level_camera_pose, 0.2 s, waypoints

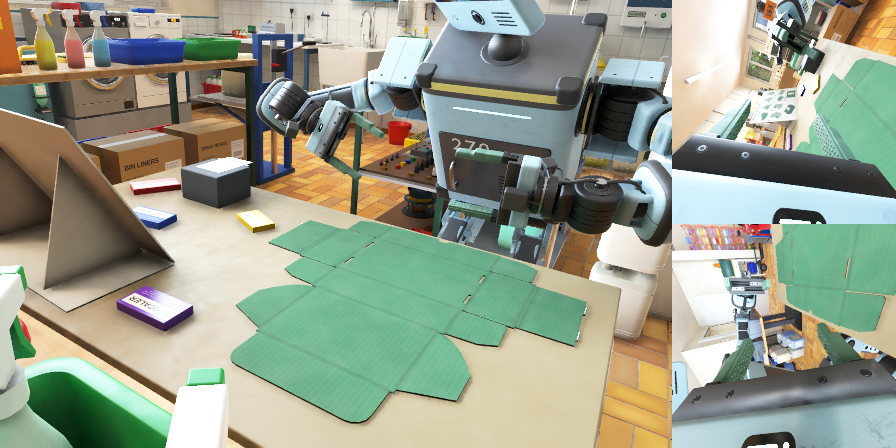R 73 256 963, 78 37 -50, -39 92 7, 88. L 223 250 793, -91 -1 40, 4 99 12, 88. Base. Camera 415, 2 39 92, 100 -5 0
R518564491578537450461592507088 L556562448409499540504599512088 B500500500

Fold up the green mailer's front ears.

R520568489570561464445579527088 L557565445402507520514591538088
